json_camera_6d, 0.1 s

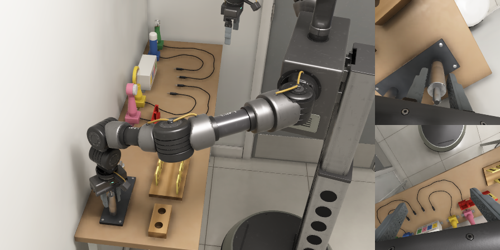R 166 -342 1696, -2 77 64, -33 60 -73, 110. L -252 249 1496, -2 77 64, -81 36 -45, 34. Base. Camera 1239, 2 -77 -64
{"right": {"position": [0.166, -0.342, 1.696], "rotation": [0.945, 0.221, -0.240, -0.326, 0.603, -0.728], "gripper": 0.110}, "left": {"position": [-0.252, 0.249, 1.496], "rotation": [0.581, 0.530, -0.618, -0.814, 0.364, -0.453], "gripper": 0.034}, "base": [0.000, 0.000, 0.000]}

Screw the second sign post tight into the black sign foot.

{"right": {"position": [0.166, -0.343, 1.696], "rotation": [0.945, 0.222, -0.240, -0.326, 0.603, -0.728], "gripper": 0.110}, "left": {"position": [-0.251, 0.249, 1.496], "rotation": [0.913, 0.273, -0.302, -0.407, 0.583, -0.703], "gripper": 0.034}, "base": [0.000, 0.000, 0.000]}
